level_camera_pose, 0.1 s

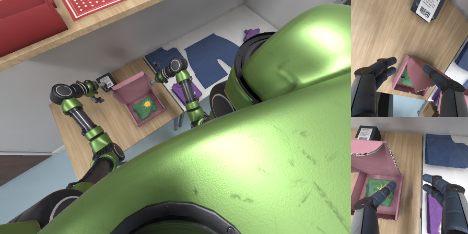R -122 657 490, -39 78 49, 72 -7 69, 54, tips 0 -36 145, 12 35 147, -12 35 146. L -453 660 368, 3 97 25, 53 -23 81, 54, tips 0 36 146, 12 -35 147, -12 -36 147. Base. Camera 1709, 0 95 31, 100 0 0
R470664373461578549572493569054t500500500i500500500m500500500 L387665342503597525553477581054t500500500i500500500m500500500 B500500500

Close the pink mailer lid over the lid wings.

R470664375462583541577504563054t500500501 L388665343503597524553478582055
